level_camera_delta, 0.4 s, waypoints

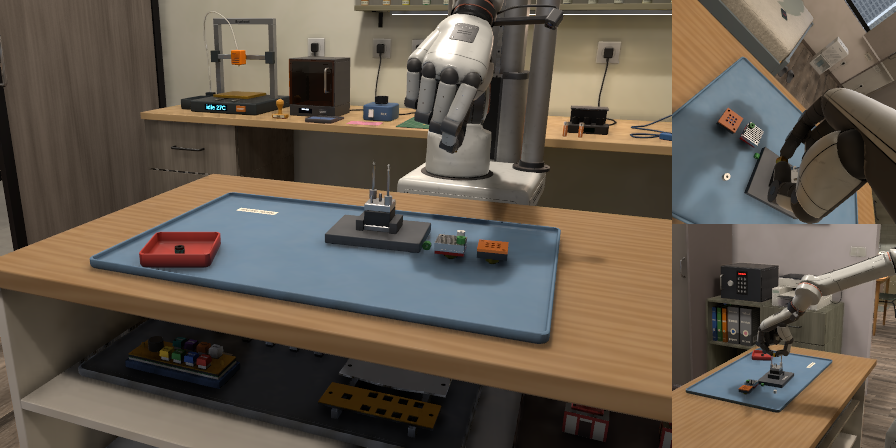R 166 173 891, -15 99 6, -35 0 -94, 0, tips 25 52 154, 26 80 156, 9 64 90, -14 61 80, -31 59 73. Base. Camera 312, 0 30 95, 100 -1 0

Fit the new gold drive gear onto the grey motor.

R409506500500505501500t500508497i501492497m500501499r500500500l501501499 B500500500
